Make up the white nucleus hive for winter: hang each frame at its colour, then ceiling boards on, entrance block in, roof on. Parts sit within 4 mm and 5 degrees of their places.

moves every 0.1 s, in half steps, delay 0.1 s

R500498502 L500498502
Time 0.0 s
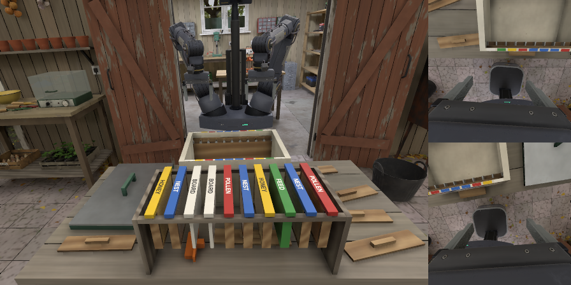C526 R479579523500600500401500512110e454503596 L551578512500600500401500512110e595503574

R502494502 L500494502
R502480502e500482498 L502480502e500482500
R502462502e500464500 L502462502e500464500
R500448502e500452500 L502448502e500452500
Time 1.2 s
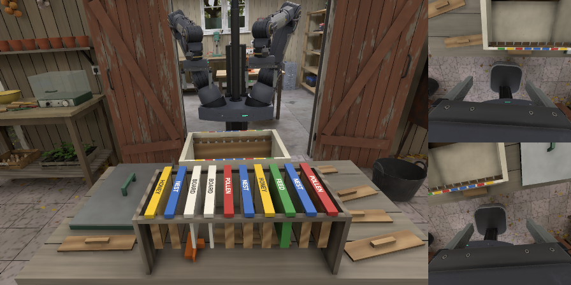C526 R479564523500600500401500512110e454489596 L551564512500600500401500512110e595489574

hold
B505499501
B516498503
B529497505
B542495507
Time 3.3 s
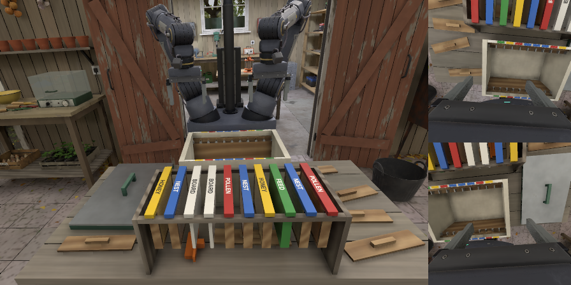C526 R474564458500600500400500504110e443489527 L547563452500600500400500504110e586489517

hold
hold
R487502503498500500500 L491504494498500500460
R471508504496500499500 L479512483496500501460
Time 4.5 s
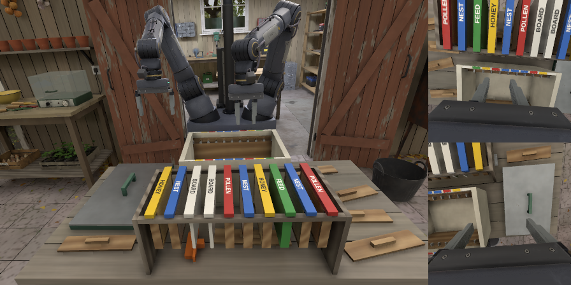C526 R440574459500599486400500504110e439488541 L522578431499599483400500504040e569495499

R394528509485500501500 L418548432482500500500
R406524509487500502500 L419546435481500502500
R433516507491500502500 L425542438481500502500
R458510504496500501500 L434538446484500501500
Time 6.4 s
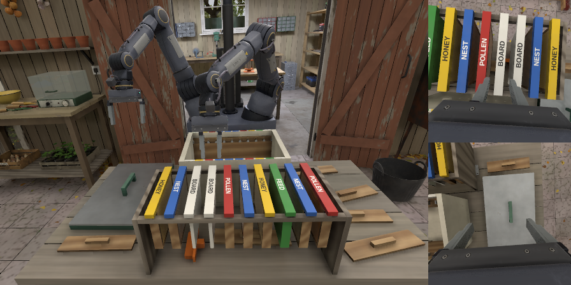C526 R413582461500597474400500503110e437489541 L494595408499593463400500503040e544512484

L499510473494500501500
L499522445488500500500
L500532422484500501492
L500540422484500501500
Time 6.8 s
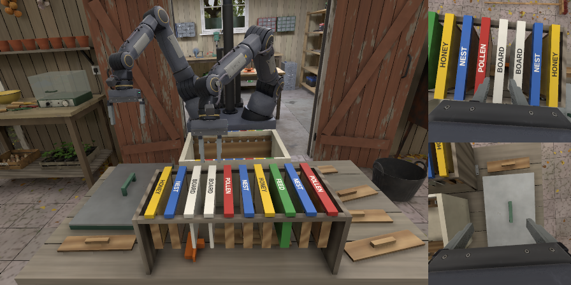C526 R413582461500597474400500504110e437489541 L494597401499591459400500503040e542515482

L499544434485500501500
L500540459
L502530482496500501500
L503514496
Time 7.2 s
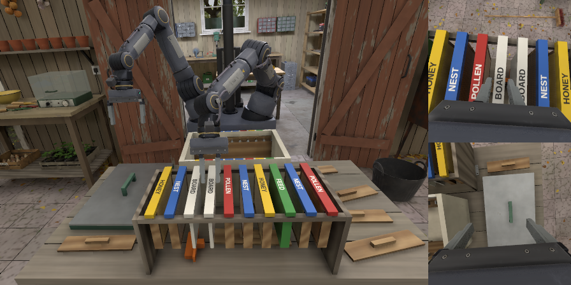C526 R413582461500597474400500504110e437489542 L494605388499587451400501503032e538526476

hold
hold
L502498502500500500468
hold
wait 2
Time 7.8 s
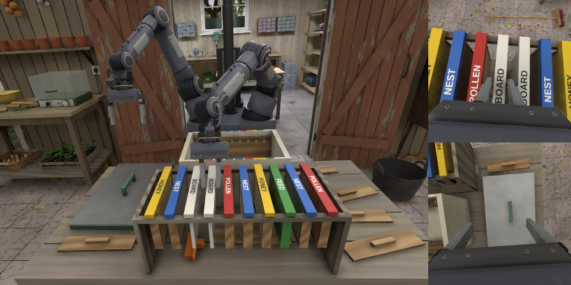C526 R413582461500597474400500504110e437489542 L494608387499587450400500503032e537527475

hold
hold
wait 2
L502486502
L502470502
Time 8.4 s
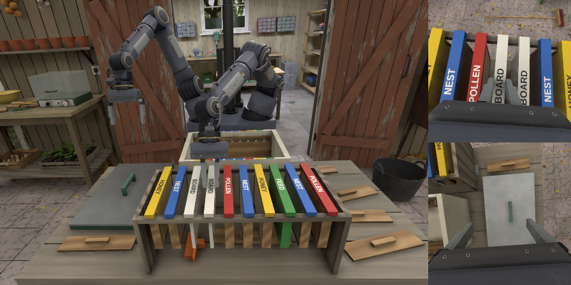C526 R413582461500597474400500504110e437489542 L494608387499587450400500503024e537527475

L502440502
L502416502
L502396502
L502388502
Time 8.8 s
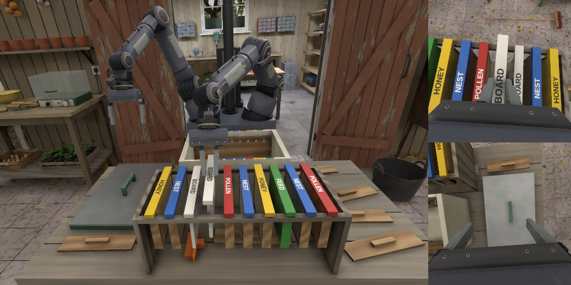C526 R413582461500597474400500504110e437489542 L493595387499587450400500503024e539523477

L502384500
L503392505
L514404513
L525428530
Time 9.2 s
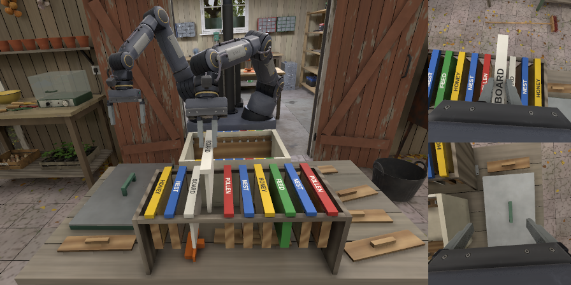C526 R413582461500597474400500504110e437489542 L494573388499587450400500503024e540518480

L543458552
L557480571e565428550
L569494583
L572498588
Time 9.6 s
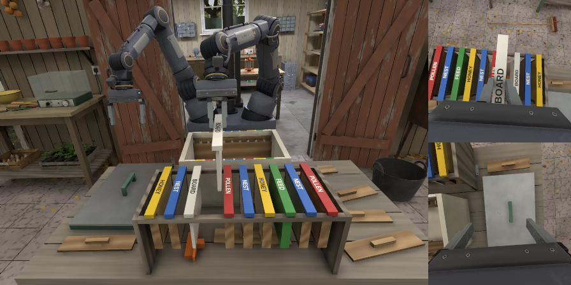C526 R413582461500597474400501504110e437489542 L503565399498586450400500503024e549506488

L573502590
R502498502 L573502592
L573502590
L575500593
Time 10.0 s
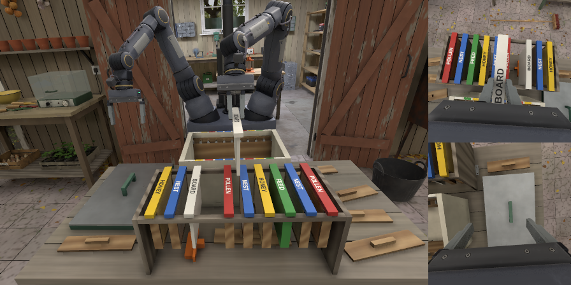C526 R413582461500597474400501504110e437489541 L517566417498586450400500504024e564493503

L573500590
L573500590
L573500590
L573502590
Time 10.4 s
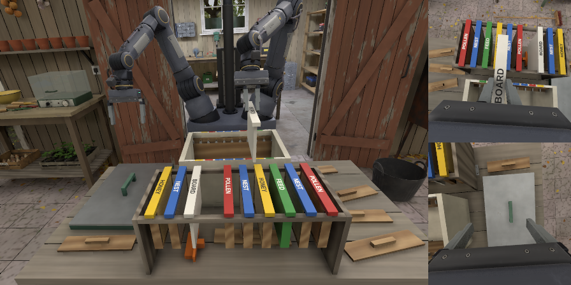C526 R413582461500597474400501503110e437489541 L532566435498586450400500504024e578487519

L573504590
L573506590
L567514583
L557520571
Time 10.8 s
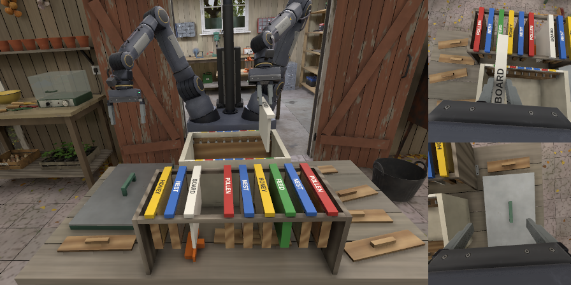C526 R413582461500597474400501503110e437489541 L546567453498586450400500504024e593487536

L543520552
L526514532
L511506515
L505500507
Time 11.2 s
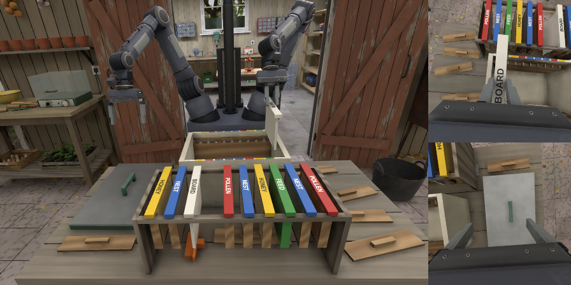C526 R413582461500597474400500504110e437489541 L554571463498587450400500503024e601490546

hold
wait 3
L500498502
L498500502
hold
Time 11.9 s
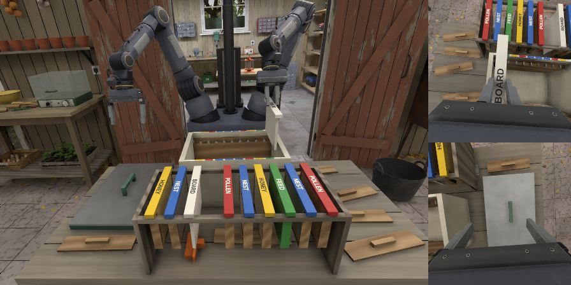C526 R413582461499597474400500504110e437489541 L554571463499587450400500503024e602490547

hold
L502498502
hold
L502504502
L502518502
L502544500
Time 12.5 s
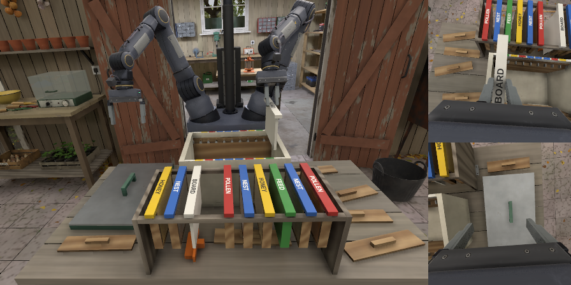C526 R413582461499597474400500504110e437489541 L554572463499587450400500503024e602490547

L502572502500500498500
L502594500499500494500
L502610502500500488500
L502612502501500486500
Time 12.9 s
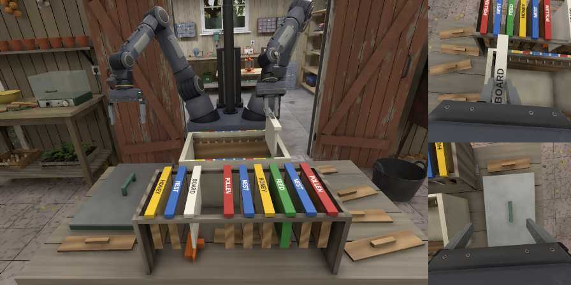C526 R413582461499597474400500504110e437489541 L554585462500586450400502503024e596488539

L503606505500500488500
L505588503500500492500
L509566504
L509548504
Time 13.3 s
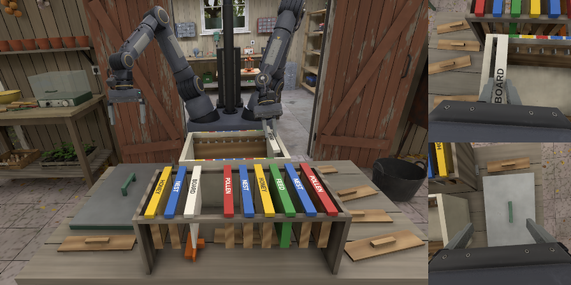C526 R413582461499597474400500504110e437489541 L554605462507586450401510503024e579488517

L507532504
L504524501
L502518500
L502512500
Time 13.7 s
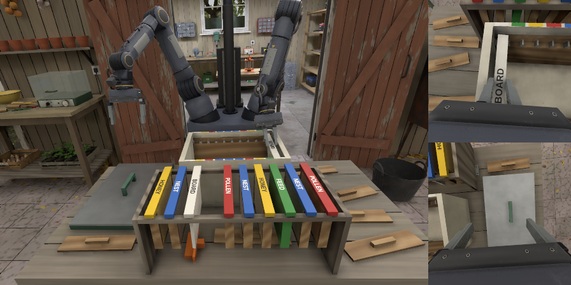C526 R413582461499597474400500504110e437489541 L556615463508586450401511503024e575491507

hold
hold
L500500502
hold
hold
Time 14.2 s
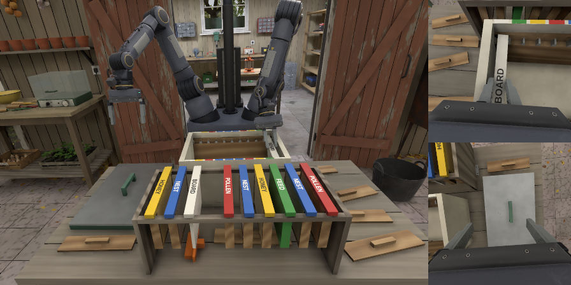C526 R413582461499597474400500504110e437489541 L556616463508586450401511503024e574492505

L502500502500500500510
L502500502500500500503
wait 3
L500496502
L500490500
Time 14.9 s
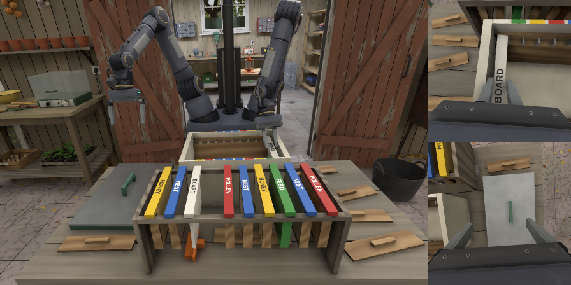C526 R413582461500597474400500504110e437489541 L555616463508586450401511503027e574492505

L498480502e497488526
L496460501500500502500e508478551
L491440502499500506500
L487430493500500512513
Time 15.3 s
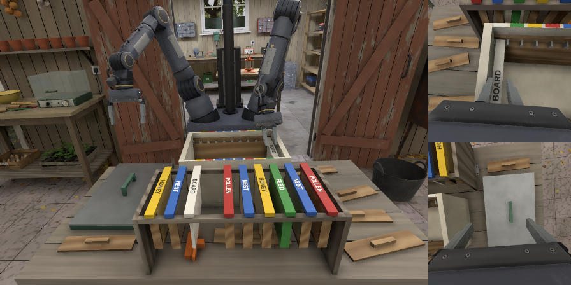C526 R413582461500597474400500504110e437489541 L555613463508586450401511503027e574490510

L483426482503500515500
L482440460505500513500
L479464434507502507500
L477482412507502504500
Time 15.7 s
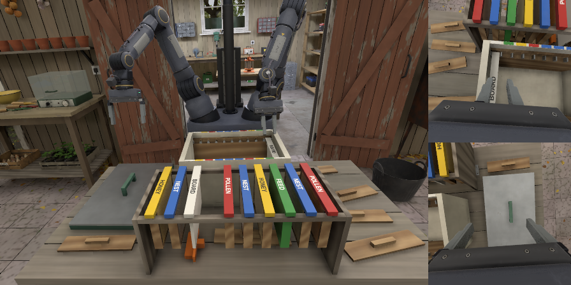C526 R413582461500597474400500504110e437489541 L552600460501587451400503503028e584487524

L475494401508500502500
L476498397508500500500
L476498395508500500500
L478498398508500500500
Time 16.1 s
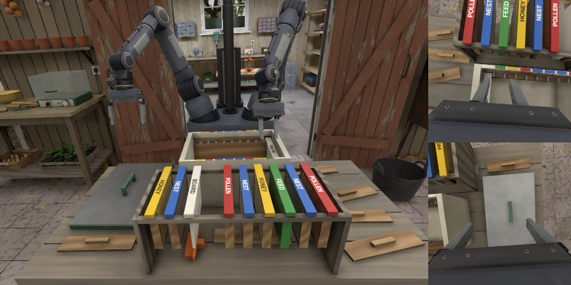C526 R413582461499597474400500504110e437489541 L547597439499590457400500503040e580490511

L478498396508500500500
L478498400508502500500
L480496410506502501500
L484496429504500501500
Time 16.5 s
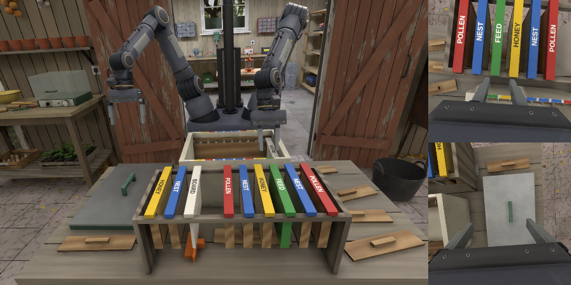C526 R413582461499597474400500504110e437489541 L542597417499593463400500504040e576498495

L489496453502500500500
L495498474
hold
L502498500500500500500
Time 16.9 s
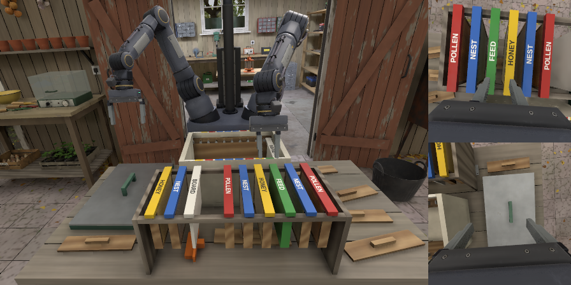C526 R413582461499597474400500504110e437489542 L539596406499594466400500504040e574504487

hold
hold
L502502492
L500508482
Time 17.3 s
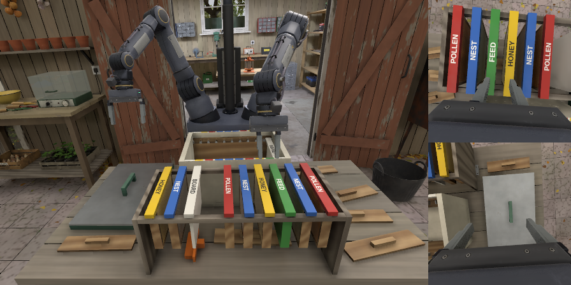C526 R413582461500597474400500504110e437489542 L539596406499594466400500504040e574504486

L499516465
L496522448
L498528432500498500500
L496532428498498500492
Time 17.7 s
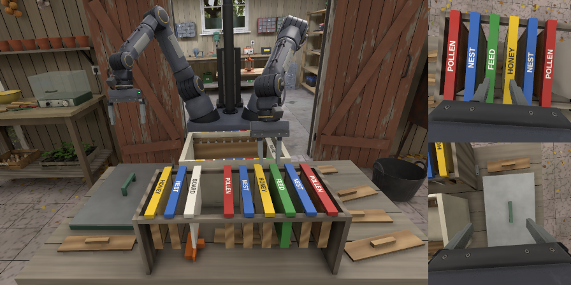C526 R413582461499597474400500504110e437489542 L539599399499594466400500504040e572509481

L498536440
L498538461
L502532482
L502524492
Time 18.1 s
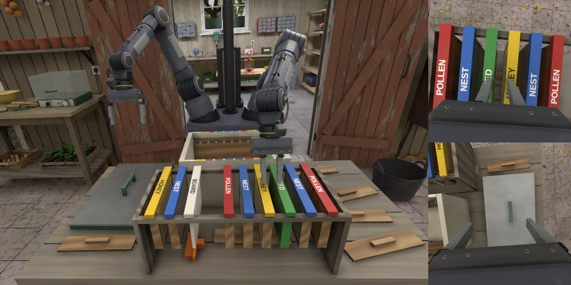C526 R413582461499597474400500504110e437489542 L538607386499594466400500503032e569520472

L505522497500500500468
hold
L502524502
hold
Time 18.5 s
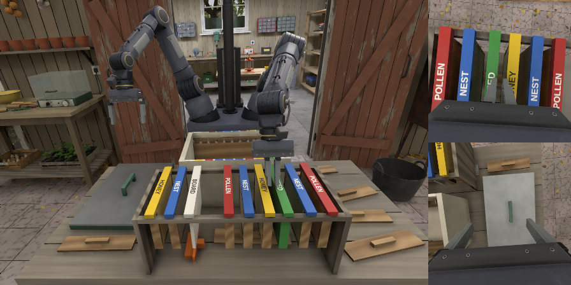C526 R413582461500596474400500503110e437489541 L539607385499593464400500503004e569522471

hold
L497524505504500501500
hold
hold
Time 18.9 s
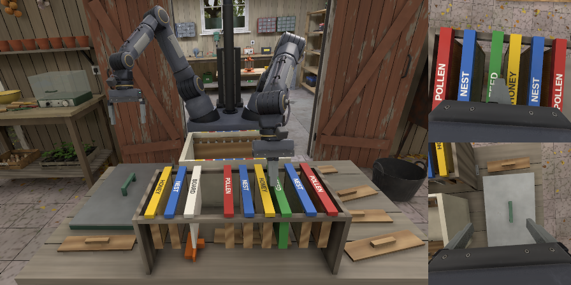C526 R413582461499596474400500503110e437489541 L539607385499593464400501503000e568522471

L500500500500500500500
hold
hold
hold
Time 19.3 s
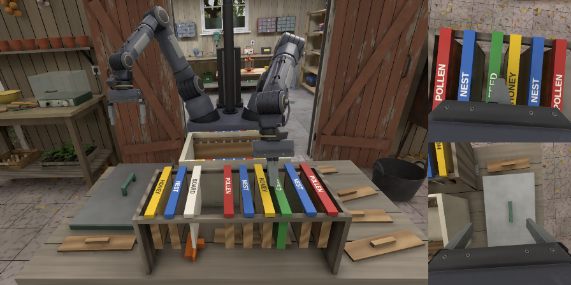C526 R413582461499597474400500504110e437489541 L539607384500594465400501503000e568522471

hold
L502498502
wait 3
L502498502500500500534
hold
L502498502
hold
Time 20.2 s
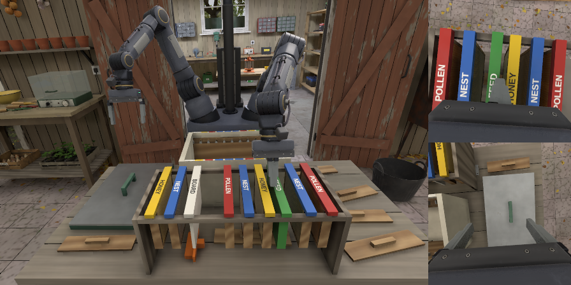C526 R413582461500597474400500504110e437489542 L538607384500594465400501503000e568522471

hold
hold
hold
hold
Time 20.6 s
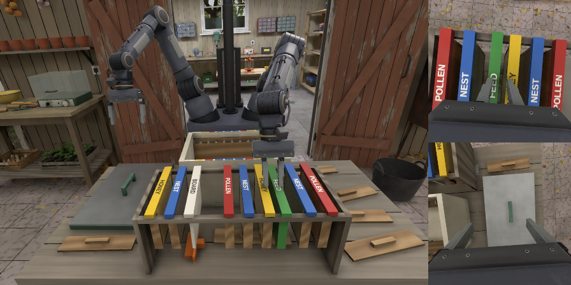C526 R413582461500597474400500504110e437489542 L539607384500594465400501503034e568522471

hold
L501500506
L498500510502500502500
L499488516
L501472525
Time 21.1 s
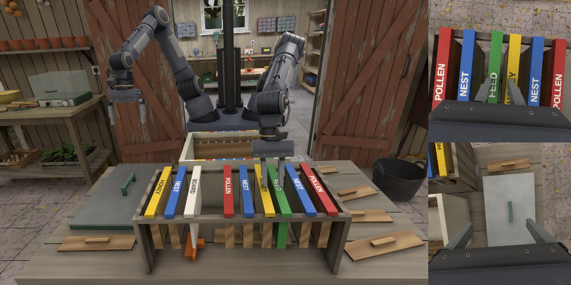C526 R413582461500597474400500504110e437489542 L538607385500594465400501503034e568521472

L503468547
L504476568502502500500
L504482578
L503482576
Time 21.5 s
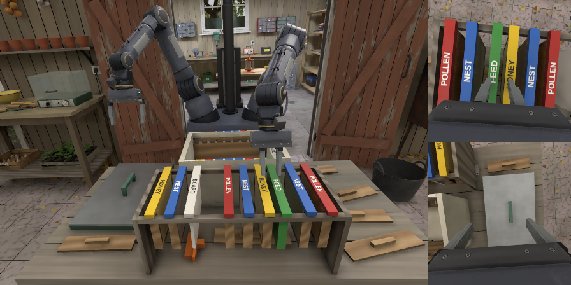C526 R413582461500597474400500504110e437489542 L538602394499594466400500503034e571513478

L503486558
L502490539502500500500
hold
L501500506
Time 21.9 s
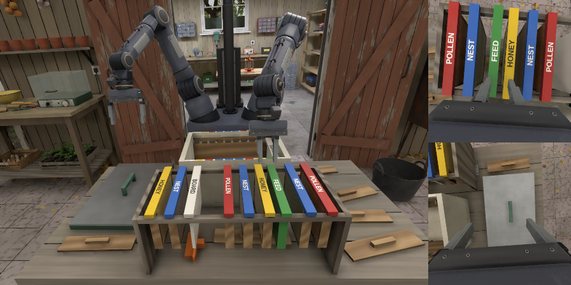C526 R413582461500597474400500504110e437489542 L539599405498594466400499504034e573505485

L502500502
hold
L502498500
L504502489
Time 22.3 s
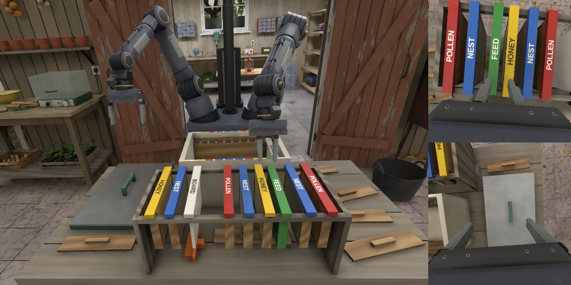C526 R413582461500597474400500504110e437489542 L539599406498594467400499504034e573505485

L506506471
L512514443498500500500
L514522421498502500497
L516530420
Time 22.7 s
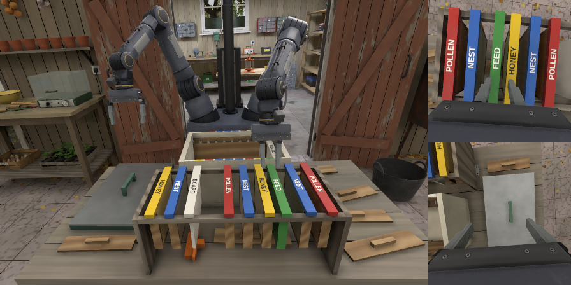C526 R413582461499597474400500504110e437489542 L540601398498594467400500504034e572509482

L513534435498500500500
L508532463
L503526484
L501516496
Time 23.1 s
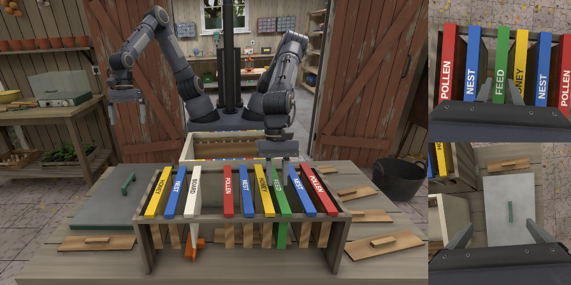C526 R413582461499597474400500504110e437489542 L542608386499594467400500504031e571520472

hold
hold
L502498502498500500469
hold
